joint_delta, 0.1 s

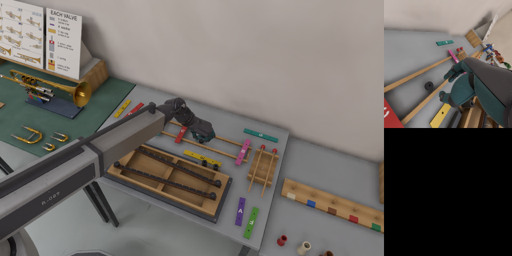R joints -5 76 249 -36 -58 68, 838 -15 65, 0 -1 -100, 65 -76 1, 33, tips 15 24 122, 23 71 123, 6 72 123, -9 32 79, -18 32 70. Torso joints 701. Base. Camera 263 -474 1000, 48 43 -76, 68 -74 1

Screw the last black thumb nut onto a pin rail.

R484493524492492533501t500500500i500501500m500501500r500500499l500500501 B500500500
